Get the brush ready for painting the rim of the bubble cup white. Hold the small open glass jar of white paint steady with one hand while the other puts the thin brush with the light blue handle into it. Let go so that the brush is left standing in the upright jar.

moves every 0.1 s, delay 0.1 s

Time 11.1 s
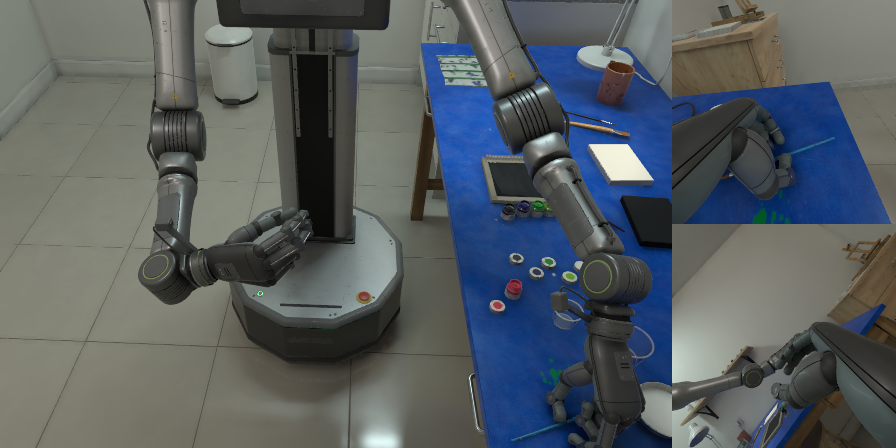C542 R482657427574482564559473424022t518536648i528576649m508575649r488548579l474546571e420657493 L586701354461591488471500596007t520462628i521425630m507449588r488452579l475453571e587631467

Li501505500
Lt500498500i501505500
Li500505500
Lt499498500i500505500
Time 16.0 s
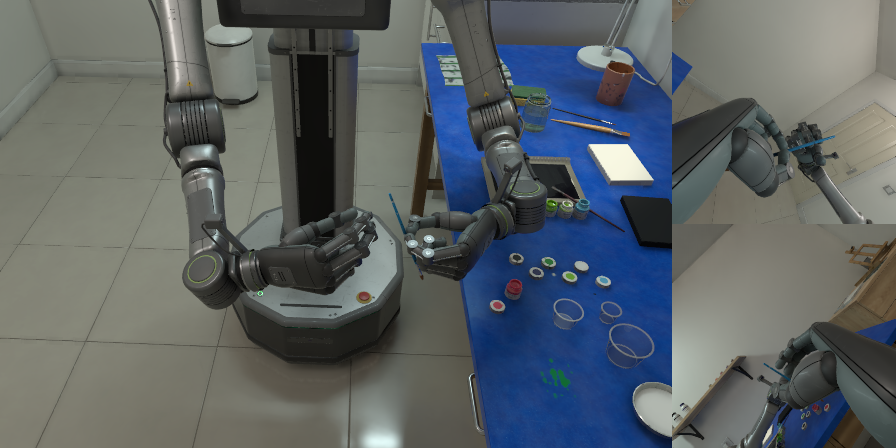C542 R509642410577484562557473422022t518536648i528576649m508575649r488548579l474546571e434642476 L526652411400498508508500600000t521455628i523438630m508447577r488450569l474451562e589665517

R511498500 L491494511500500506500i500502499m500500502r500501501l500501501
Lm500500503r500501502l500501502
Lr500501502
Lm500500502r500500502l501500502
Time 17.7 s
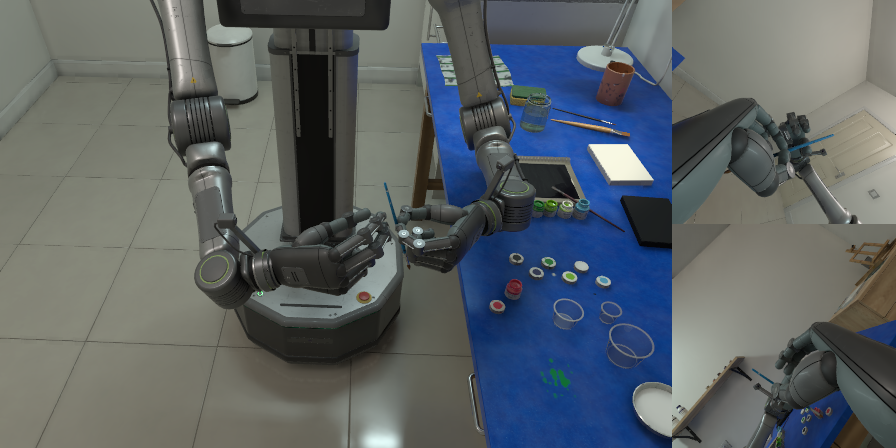C542 R513642409577484561557474422022t518536648i528576649m508575649r488548579l474546571e437640475 L523650414401491508508500600000t521455628i522438630m508448580r488451572l475452565e585667521

R516494515502500503500 L499498502
R514495513
R510496511
R506497507
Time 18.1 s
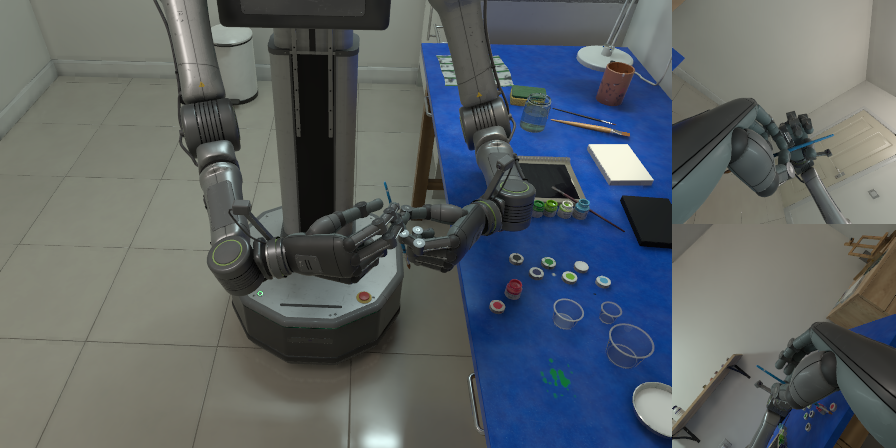C542 R518640413578485561558478421022t518536648i528576649m508575649r488548579l474546571e440645481 L523650415401491508508500600000t521455628i522438630m508448580r488451572l475452565e585667521

hold
hold
hold
Rt500503500i500498500m500498500
Rt500506500i500495500m500495500
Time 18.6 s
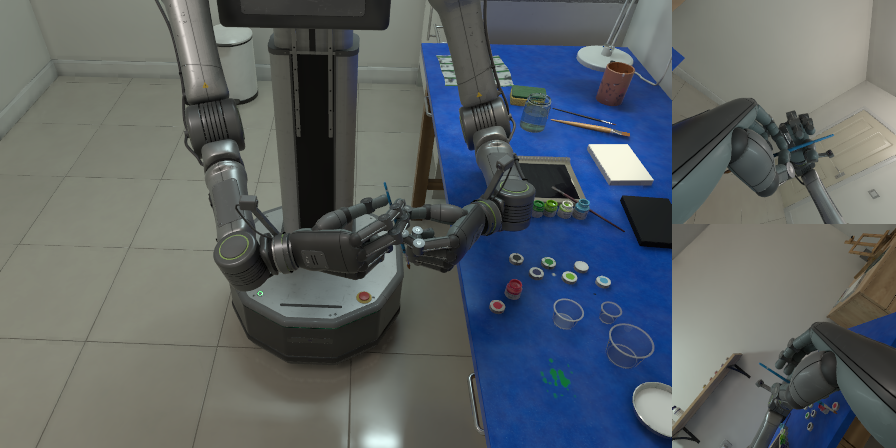C542 R520640415578485561558478421022t518536648i528576649m508575649r488548579l474546571e441646483 L523650415401491508508500600000t521455628i522438630m508448580r488451572l475452565e585667521

Rt500506500i500495500m500495500 L499499501
Rt500506500i500495500m500495500
Rt500505500i500495500m500495500
Rt500505500i500494500m500495500
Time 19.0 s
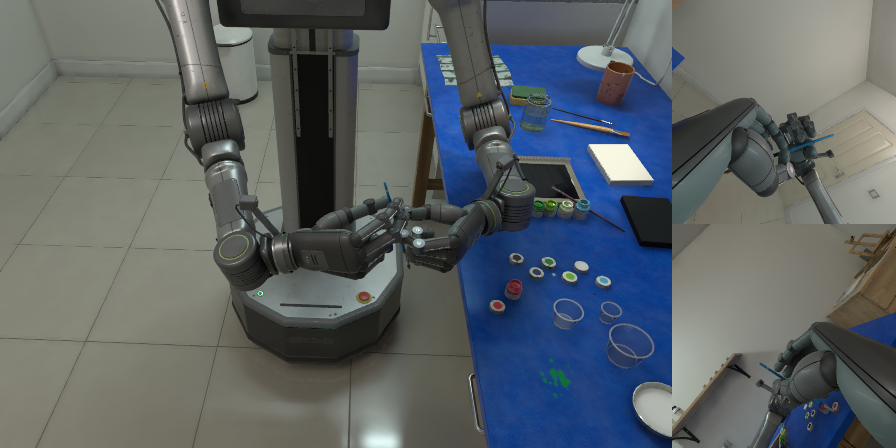C542 R520640415578485561558478421009t518543648i528570649m508569649r488548579l474546571e441646483 L523650415401491508508500600000t521455628i522438630m508448580r488451572l475452565e585667521

Rt500505500i500494500m500494500
Rt500506500i500494500m500494500
Rt500504498i500499499m500498499r500500499
Rt500508496i499498498m499498497r500500497l500500497
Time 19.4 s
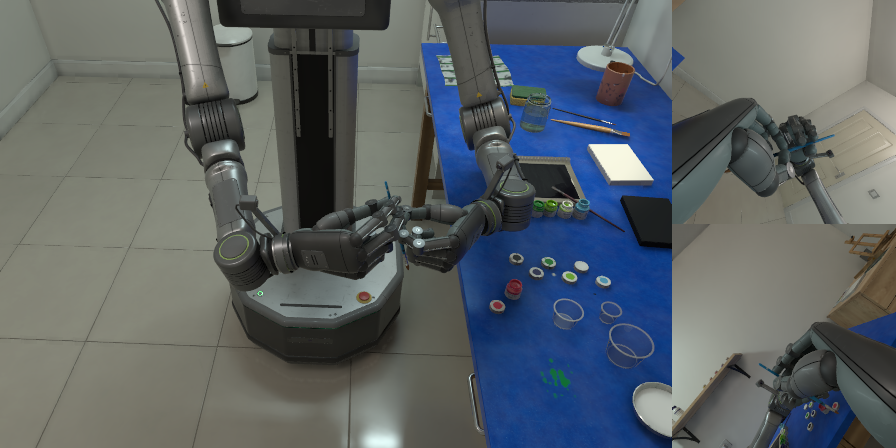C542 R520640415578485561558478421001t518545649i529564650m508564651r488548579l474546571e441646483 L523650415401491508508500600000t521455628i522438630m508448580r488451572l475452565e585667521

Rt501510496i499497498m499497497r500500496l501500497
Rm499496498l501501497
Ri499496499r500500496l501501497
Rm500495498l501501497
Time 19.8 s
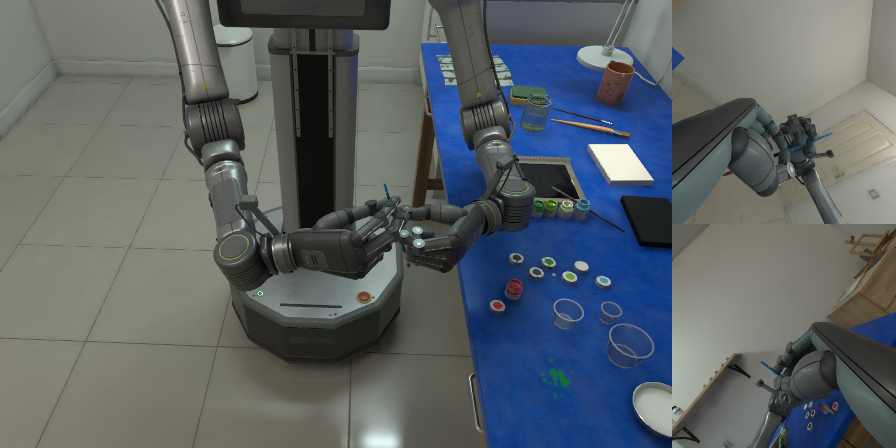C542 R520640415578485561558478421000t518547648i528565649m507565649r488548575l475547568e441646483 L523650415401491508508500600000t522455628i522438630m508448580r488451572l475452565e585667521

Rr500500497l501501497
Rr500501497l500501497
hold
Rt500504499i500498499m500498499r500500499l500500499
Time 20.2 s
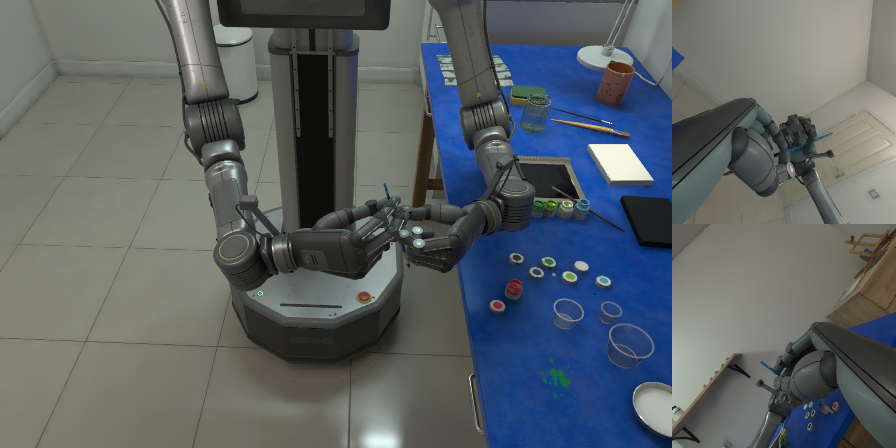C542 R520640415578485561558478421000t518547648i528565649m508565649r489548571l475548564e441646483 L523650415401491508508500600000t522455628i522438630m508448580r488451572l475452565e585667521

Rt500499500i500499500m499500500r500499502l500500502
Ri500501500m500501500
Rm500501500l501500501
Rt500500499i500502500m500501500
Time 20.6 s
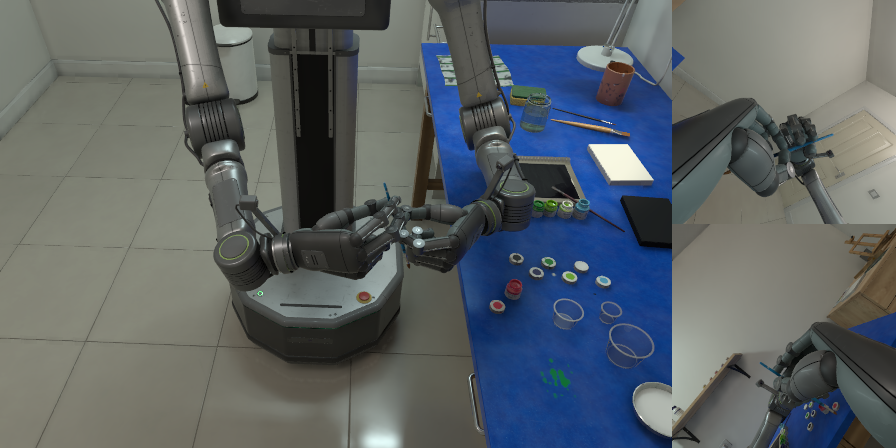C542 R520640415578485561558478421003t518545648i528566649m507566649r489547572l474548565e441646483 L523650415401491508508500600000t522455628i522438630m508448580r488451572l475452565e585667521

Rt500499500i500502500m500501500
Rt500495500i500505500m500505500l500499500
Rr500500502l500499502
Rm500503500r500501504
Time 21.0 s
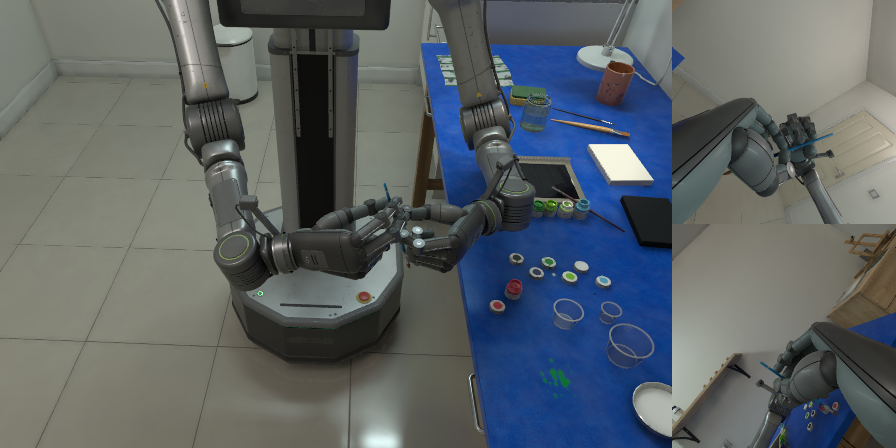C542 R520640415578485561558478421009t518543648i528569649m507569649r489547573l475548565e441646483 L523650415401491508508500600000t522455628i522438630m508448580r488451572l475452565e585667521

Rr499501504l500500503
Rr500500503l500500502
R498499500r500500503l500500502
R498499499r500500502l500500502
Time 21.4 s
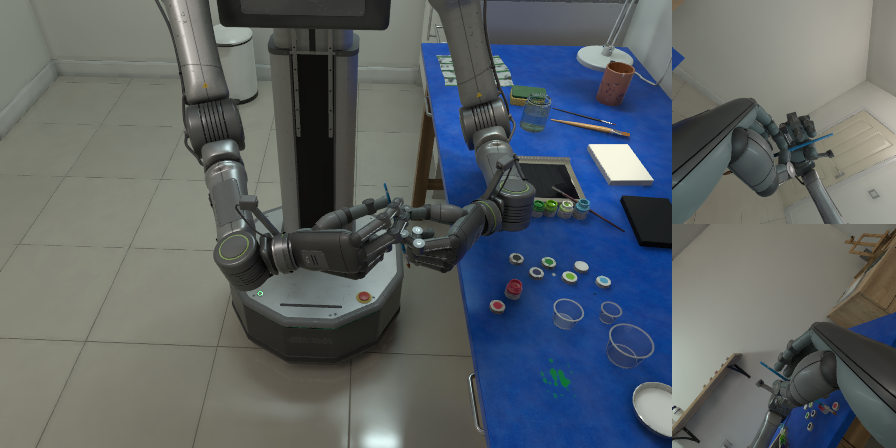C542 R520640415578485561558478421013t518541648i528571649m507571649r488548577l474547568e441646483 L523650415401491508508500600000t522455628i522438630m508448580r488451572l475452565e585667521

hold
Rl500499501
hold
Rl501499501
hold
Rt500501500i500498500m500498500
Rt500504500i500494500m500494500
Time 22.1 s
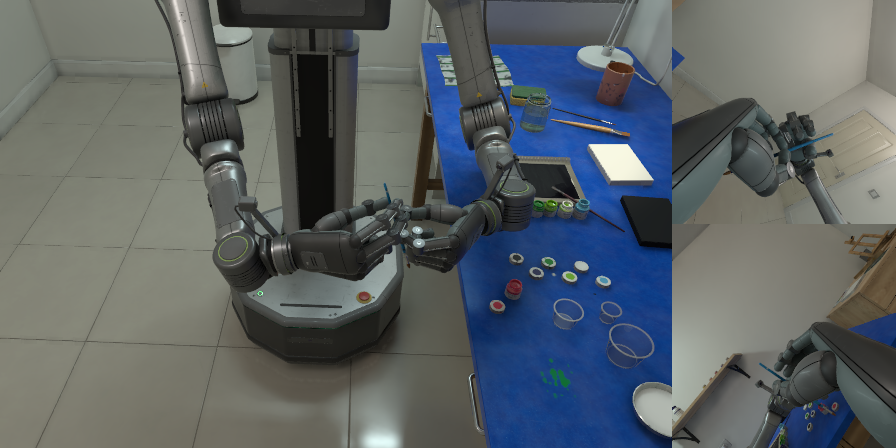C542 R520640414578485561558478421013t518541648i528571649m507571649r488548579l475546571e441645482 L523650415401491508508500600000t522455628i522438630m508448580r488451572l475452565e585667521

hold
Rt500504500i500494499m500494499 Lt499497498
Rt500504500i500494499m500494499
Rt500501500i500499500m500499500
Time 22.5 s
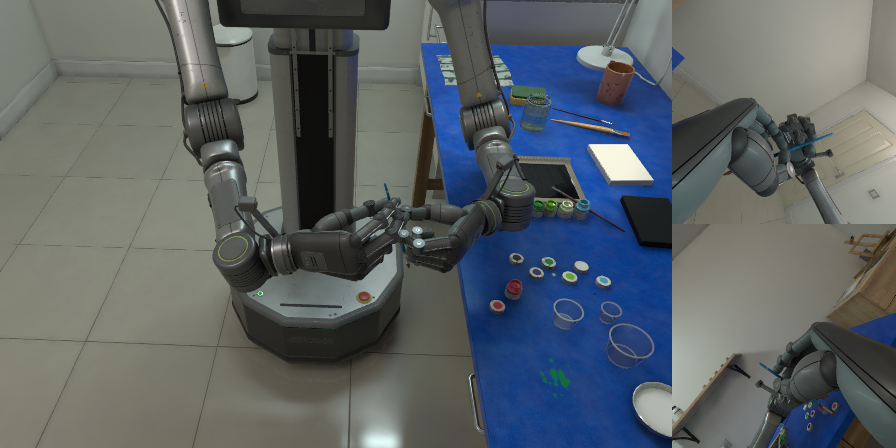C542 R520640414578485561558478421003t518544648i528565649m507565649r488548579l475546571e441645482 L523650415401491508508500600000t521455628i522438630m508448580r488451572l475452565e585667521

Rt500505498i499499499m500499499r500500498l500501499
Rt501509497i499498499m500498498r500500496l501500497
Rt501508497i499497499l501500497
Ri499496499m499496498r500500496l501500497
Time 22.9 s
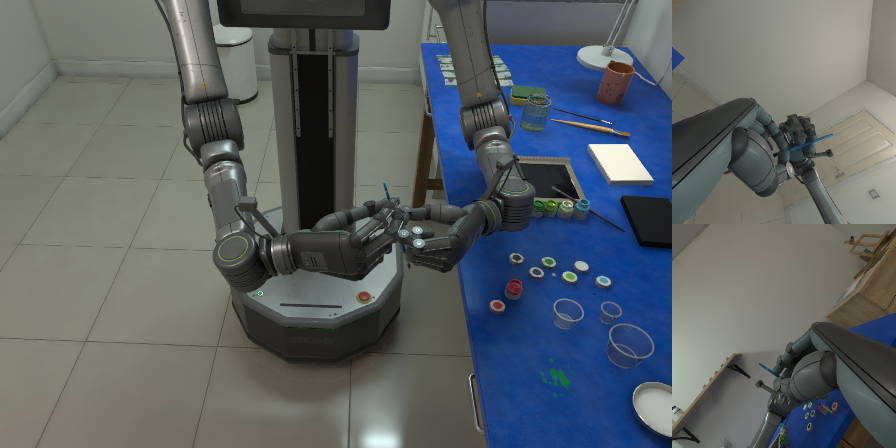C542 R520640414578485561558478421001t518545648i528564649m508565649r488548577l475547570e441645482 L523650415401491508508500600000t521455628i522437630m508448580r488451572l475452565e585667521

Rr500500497l501500497
Rr500500497l500500497
Rr500500497l500500497
hold
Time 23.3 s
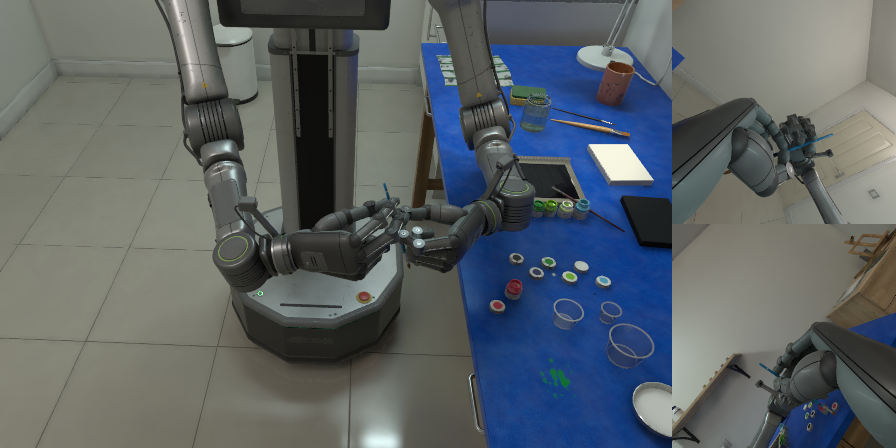C542 R520640414578485561558478421001t518545647i528564649m507564649r489547573l475547566e441645482 L523650415401491508508500600000t521455628i522437630m508448580r488451572l475452565e585667521

Rr500501497l500501497
Lt500499499i500501499
Lt501500500i500501500
Rm500496499r499501498l500501499 Lt500501500i500499500
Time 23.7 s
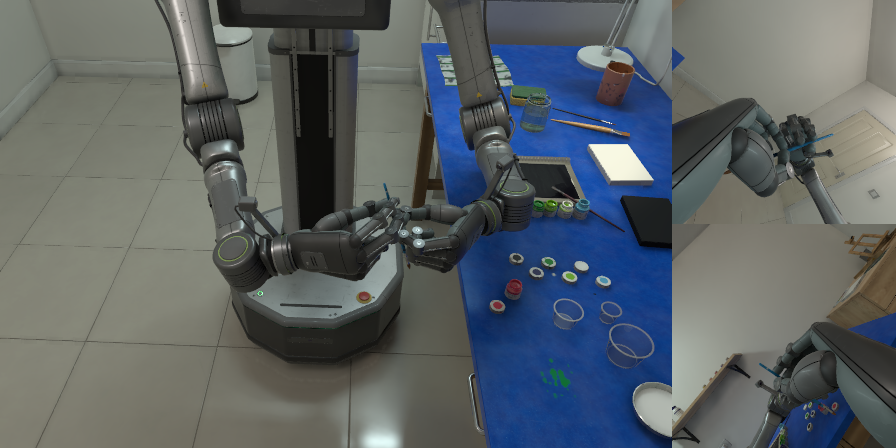C542 R520640414578485561558478421001t518545647i528564649m507564649r489548569l475548562e441645482 L523650415401491508508500600000t521455628i522437630m508448580r488451572l475452565e585667521

Lt500501500
Lt500502500i500498500
Rt500507498r500502499l500501499 Lt500503500i500497500m500500501r500500501
Lt500506500i499492500m500500502r500500502l500500502
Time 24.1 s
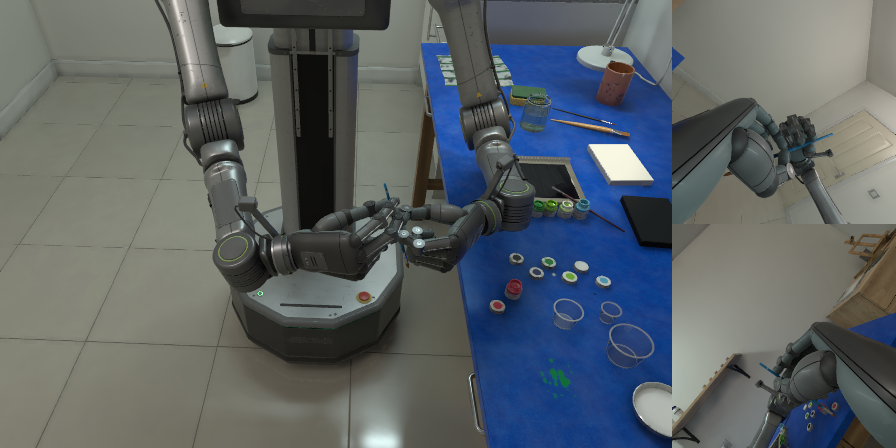C542 R520640414578485561558478421001t518545647i528564649m507564649r488549568l474549561e441645482 L523650415401491508508500600000t521456628i522436630m508448580r488451572l475452565e585667521

Lt500508500i499490499m500500503r500500502
Lt500505500r500500502
Lt500501500m500500503r500500502l500500502
L503498501m500500505r500500502
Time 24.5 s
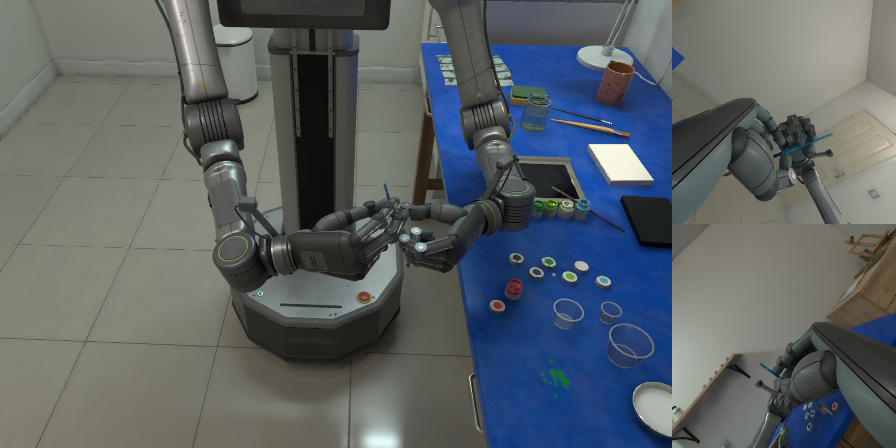C542 R520640414578485561558478421001t518545648i528564649m507564649r488551567l474549560e441645482 L523650415401491508508500600009t521464628i521426629m508448583r488451574l474452567e585667521

L510496501r500500502l500500502
L519497501500500499500r500500502
L527499503500499498500r500501502l500501501
L531504506499498497500
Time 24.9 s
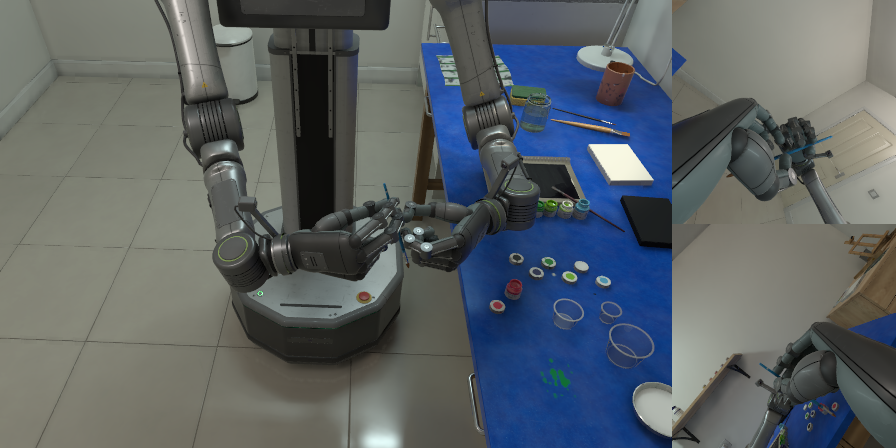C542 R520640414578485561558478421001t518545648i528564649m507564649r488551567l474549560e441645482 L526649415401492508508500600008t521463628i521425629m508448588r488451576l474452569e588666521

L531509509499497495500r500501501l501501501
L524509508499497496500r500501501
L513506506
L505502503500499499500
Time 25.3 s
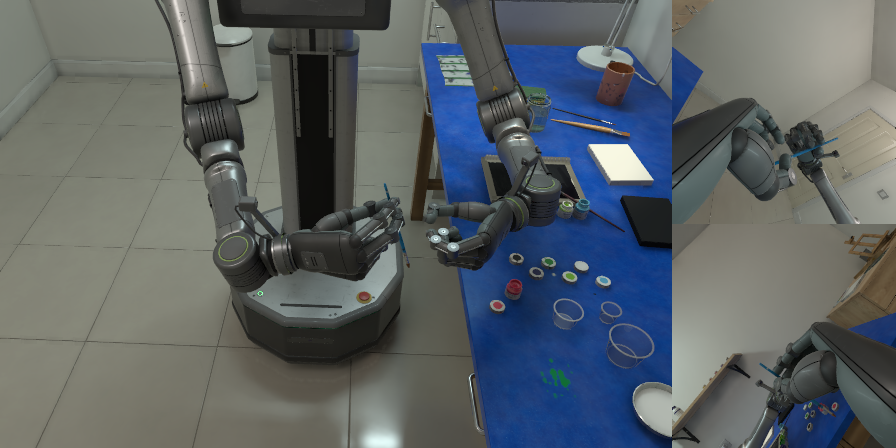C542 R520640414578485561558478421001t518545648i528564649m507564649r488551567l474549560e441645482 L536652416400496505505501600008t521463628i521425629m508448588r488452578l475453570e596663524

hold
L499499501
hold
R499498502 Li500500501
Lt500503505i498495507
Lt500516516i496480517
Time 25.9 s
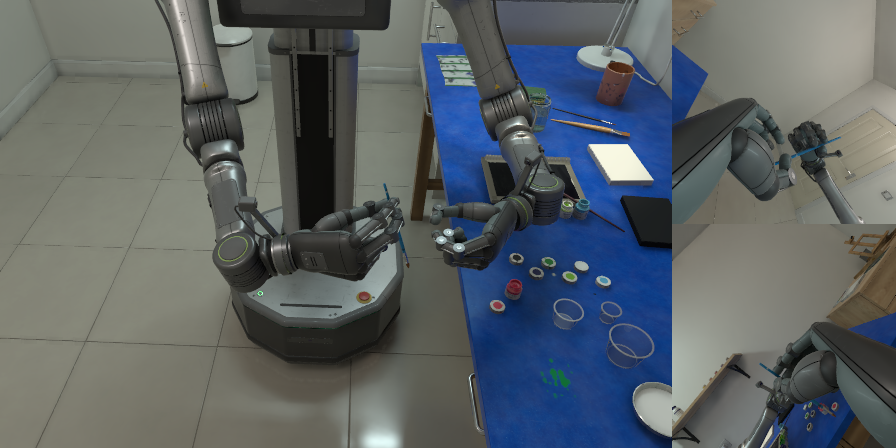C542 R520640414578485561558478421001t518545648i528564649m507564649r488551567l474549560e441645482 L538653417400497504504501600008t521463628i521425629m508448588r488452579l475453570e597663525

Lt501532520i497463518
Lt499541513i499463510
Lt499531504i501474501
Lt497516499i501489498
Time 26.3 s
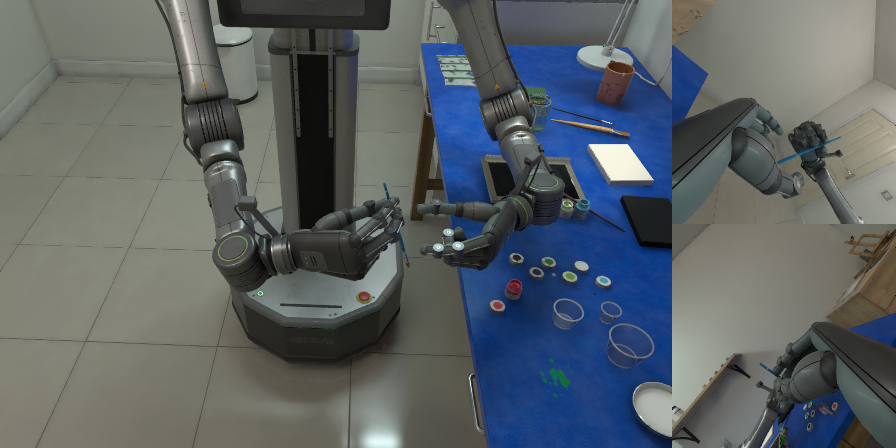C542 R520640414578485561558478421001t518545648i528564649m507564649r488551567l474549560e441646482 L538653417400497504504501600059t521495649i517387650m508448588r488452579l475453570e597663525

Lt498507499
hold
L501499502499500499500t499497501i499502501
R499497501 L510502508498498496500t500492501i500506501
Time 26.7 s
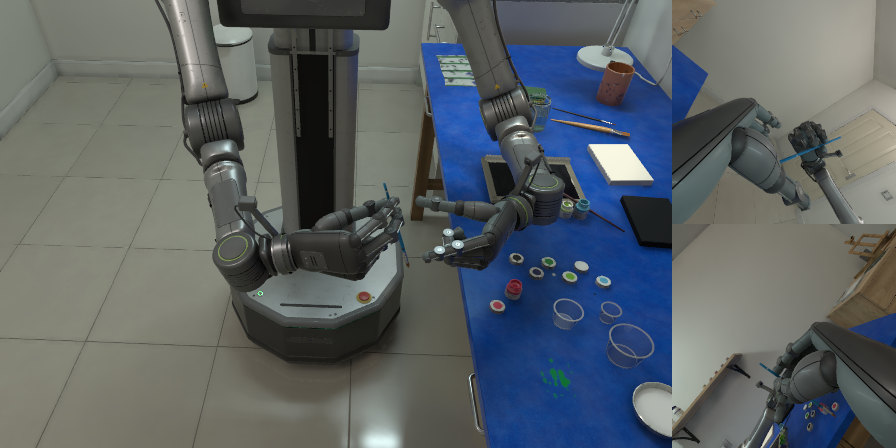C542 R520640414578485561558478421001t518545648i528564649m507564649r488551567l474549560e441646482 L538653417400497504504501600082t518512647i518376648m508448588r488452579l475453570e597663525

R500495501499500500500 L522506515497497493500t500489501i500509501
R501493501 L535510523495495489500t500489500i500509500
R502491501498500501500 L544512528494495486500t500490500i500509500
R502490501498500501500 L550514532494495484500t500490500i500510500
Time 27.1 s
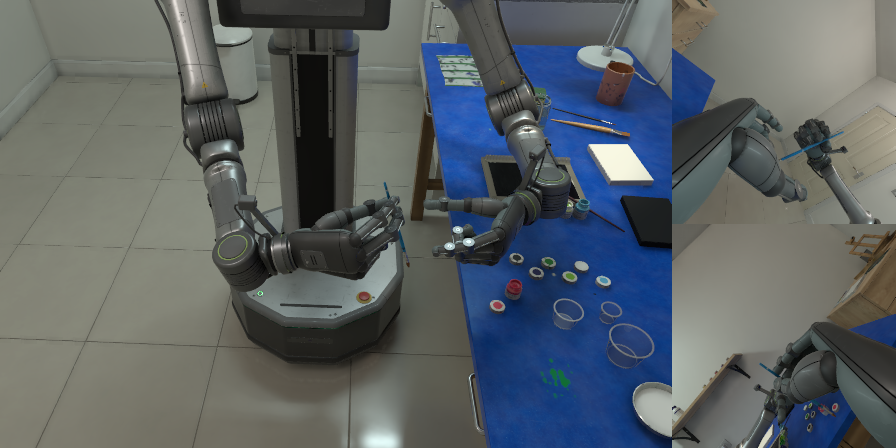C542 R520639414578486561558478421001t518545648i528564649m507564649r488551567l474549560e441645482 L544655420400504501501503600065t518500648i518387649m508448588r488452579l475453571e603661531

R501488501497500501500 L552514535494496482500t500490500i500510500
R501487500497499501500 L554514537495496481500t500490500i500511500
R502486500497499501500 L554513537496497481500t500491500i500510500
R502484500497500501500 L554513537497498481500t500491500i500511500
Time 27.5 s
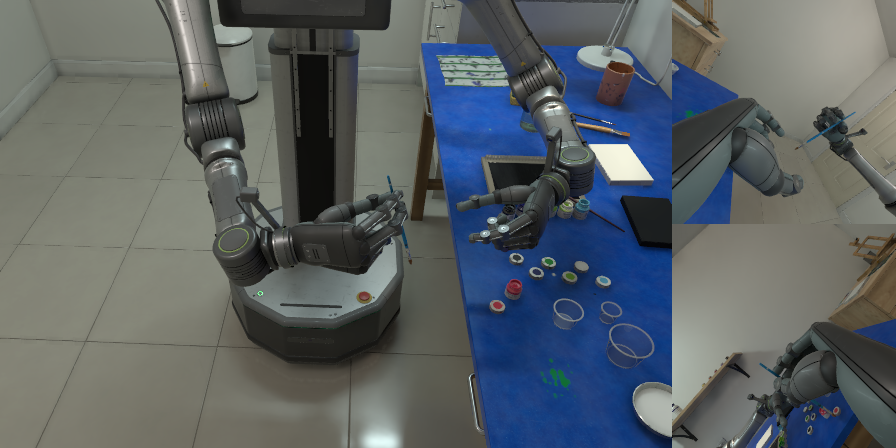C542 R521636414578489562558476422001t518545648i528564649m507564649r488551567l474549560e442645481 L562661431403524495497511599046t518488648i518400649m508448588r488452579l475453571e619652544

R502483501497500502500 L554512537498499481500t500491500i500511500
R502483501497500502500 L554512537499499481500t500491500i500511500
R503483501497500501500 L554511537500500481500t500491500i500505500
R503484501497500501500 L554510537501500481500t500497500i500504500
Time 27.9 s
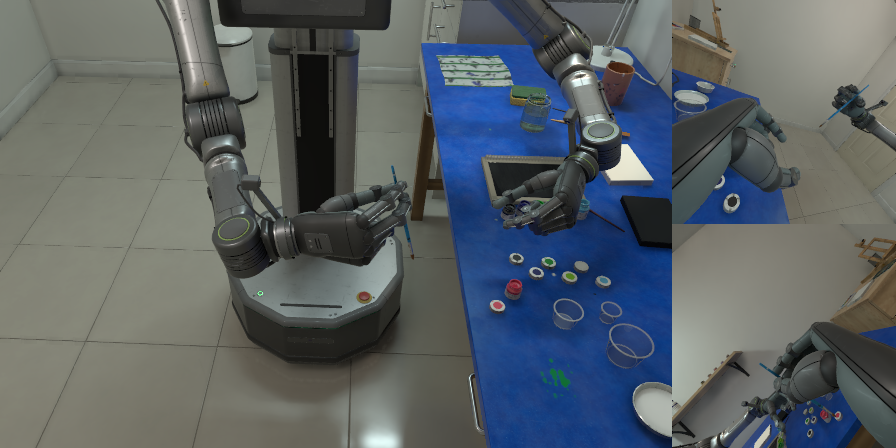C542 R522631413578493562559475423001t518545648i528564649m507564649r488551567l474549560e442644481 L581667443411545491498514599028t518477648i518414649m508448588r488452579l475453570e634637557

R502485501497500501500 L554509537502501481500i500501500
R501486501497500501500 L554508537503501481500t500497499i500506499m500500499r500500499
R501487501497500501500 L554507536504501481500t500498500i500501500m499500500r499500500
R501488501 L552507535505501482500t500496499i500502499
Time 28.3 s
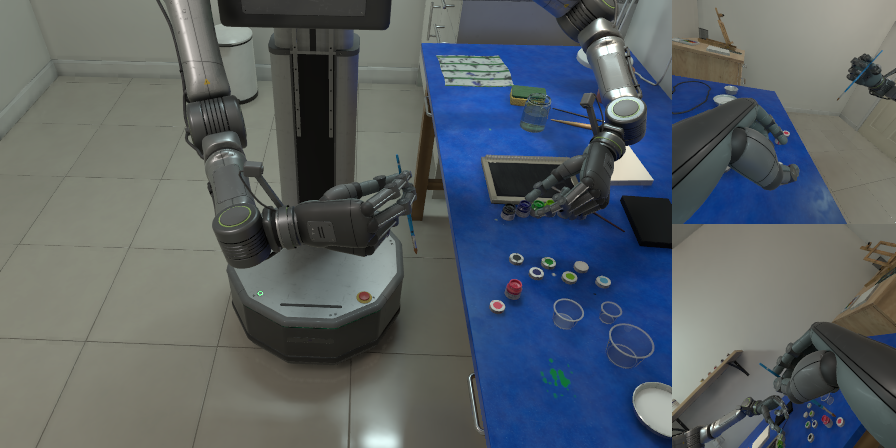C542 R523626413578496563560473424001t518545648i528564649m507564649r488551567l474549560e443643479 L603672456425566493501512599020t518472648i518419649m508448588r488452578l475453570e647613567

R501489501498500501500 L550506534505501484500t499500500i500499500
R501489501 L546505531505501486500
R501489501498501501500 L542504529505501487500r501500500
R501490501 L537503526504501489500
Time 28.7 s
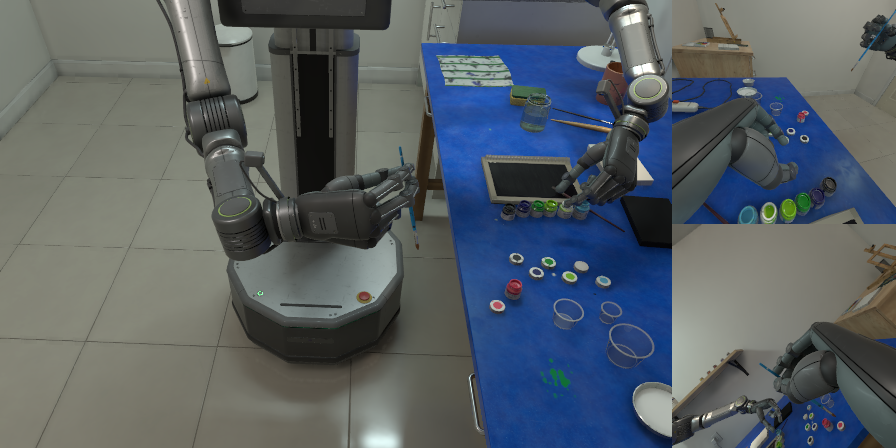C542 R524623413578498563560472425001t518545648i528564649m507564649r488551567l474549560e443642479 L619675466437578497504507600019t518470648i519419649m507448588r488452578l475453571e652600570

R501491501498500500500 L533502523504501490500
R500492501498500500500 L528502520503500492500
R500493501 L522501516503500494500
L514500511502500496500
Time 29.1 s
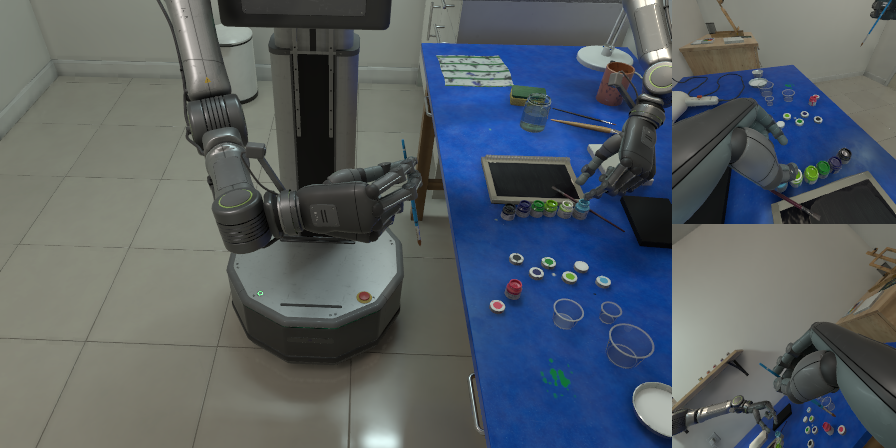C542 R525620413578500562560471425001t518545648i528564649m507564649r488551567l474549560e443641479 L631677474447585501505502600020t518471648i519419649m507448588r489452579l475453571e654589571

hold
hold
hold
R499499502
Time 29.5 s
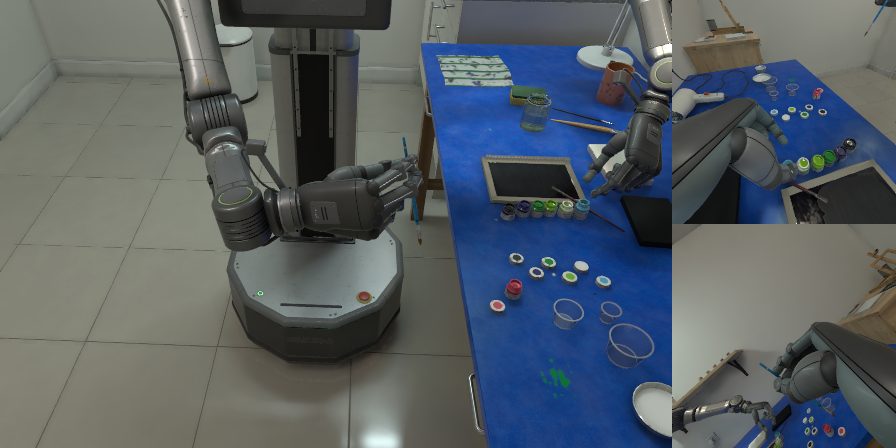C542 R525620413578501562560471425001t518545648i528564649m507564649r488551567l474549560e443641478 L635677477450587502505500600020t518471648i519419649m507448588r489452579l475453571e655586571

hold
L496501502
L490506502
L485513502
L483517502
L484519502
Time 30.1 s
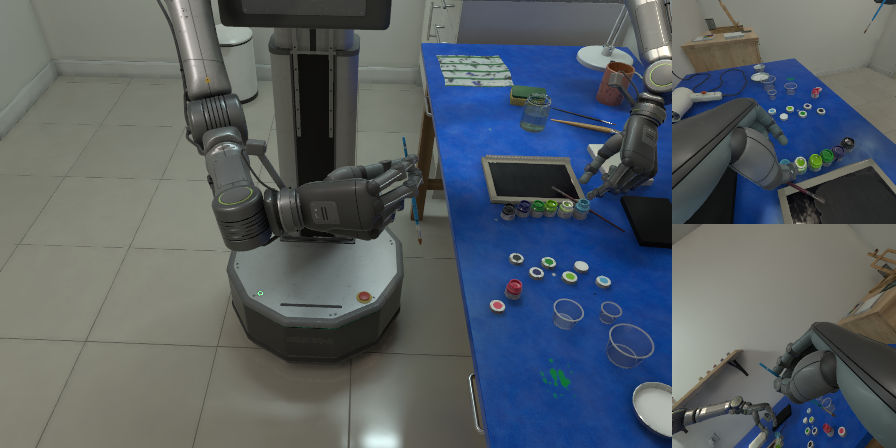C542 R525620413578501562560471425001t518545648i528564649m507564649r488551567l474549560e443642479 L633679477450587502505500600020t518471648i519419649m507448588r489452579l475453571e654589572

L487520502
L491519502
L495517502
L497514501
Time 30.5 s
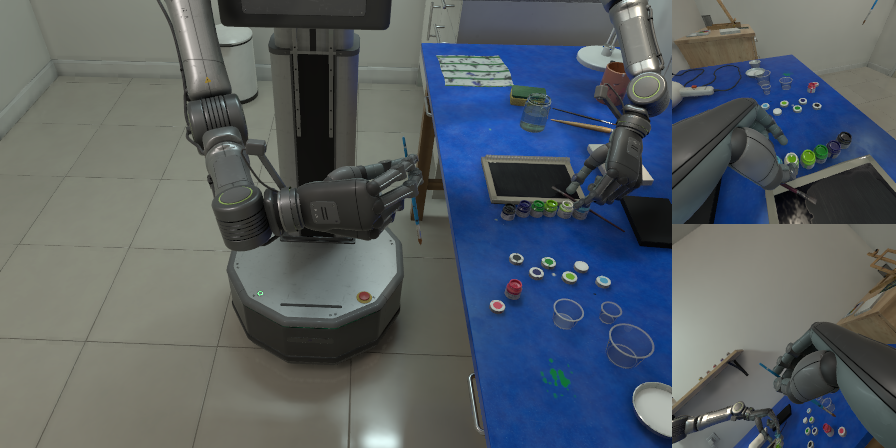C542 R525620413578501562560471425001t518545648i528564649m507564649r488551567l474549560e443642479 L629686477450586502505500600020t518471648i519419649m507448588r489452579l475453571e651599574

L498511501
L499507501
L499503501
hold
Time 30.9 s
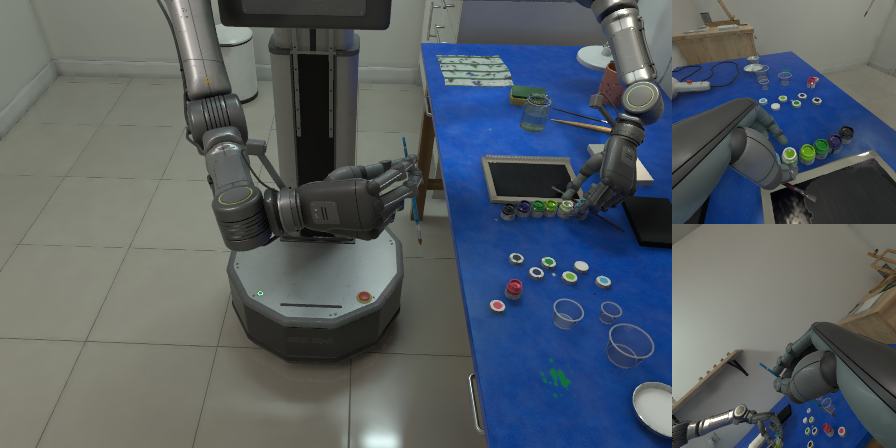C542 R525620413578501562560471425001t518545648i528564649m507564649r488551567l474549560e443642479 L628691477450586502505500600020t518471648i519419649m507448588r489452579l475453571e649605575

hold
L499499501
hold
Lt500498500
Lt500495500i499503500
hold
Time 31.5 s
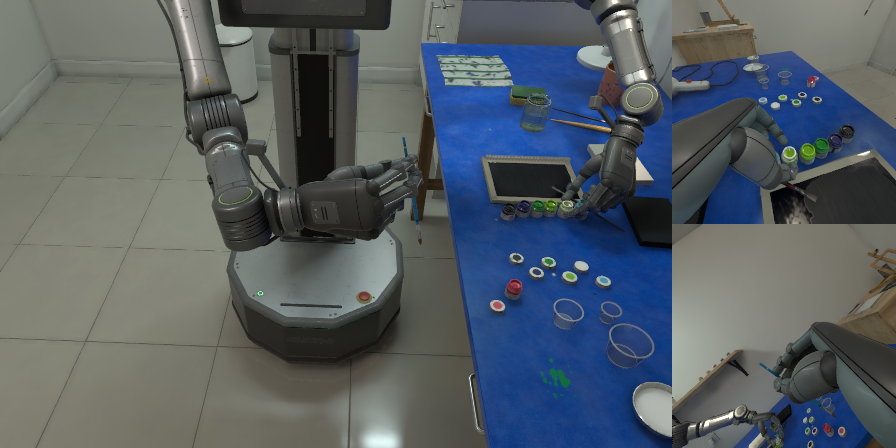C542 R525620413578501562560471425001t518545648i528564649m507564649r488551567l474549560e443641479 L628691477450587502505500600019t518470648i519419649m507448588r489452579l475453571e649605575

Lt500495500i499503500
Lt500496500i500504500
Lt500496500i500504500
Lt500496500i500504500
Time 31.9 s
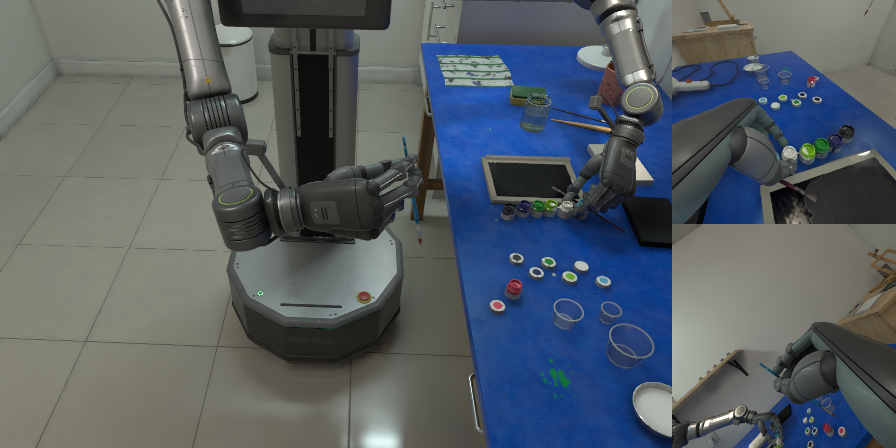C542 R525620413578501562560471425001t518545648i528564649m507564649r488551567l474549560e443641479 L628691477450587502505500600011t518464648i518422649m507448588r489452579l475453571e649605575

Lt500496500i500504500
Lt500501500i500505500
Lt500497499i500503499
Lt501493498i501505498m500500497r499499497l500500498
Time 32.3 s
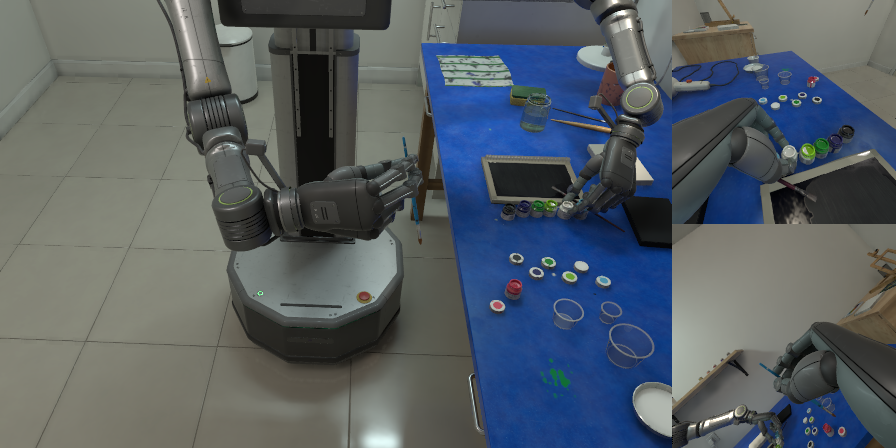C542 R525620413578501562560471425001t518545648i528564649m507564649r488551567l474549560e443641479 L628691477450587502505500600008t518463648i518426650m507448588r489452579l475453571e649605575

Lm500500496r500500496l500500497
Lt501492498i501505499
L499496501t500494498m500500496r500500497l501499497
L499493501m500500496r500500497l501499497
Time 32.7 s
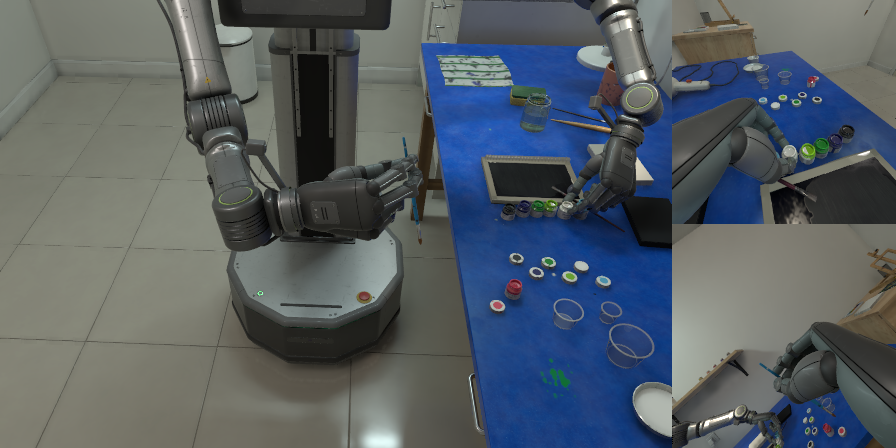C542 R525620413578501562560471425001t518545648i528564649m507564649r488551567l474549560e443641479 L628691477450587502505500600006t518461648i519426649m507448584r489452575l475453568e649605575

L499489501t500495499r500500497
L499485501t501495499m500500496r500499497l500499497
L499481501
L499478501
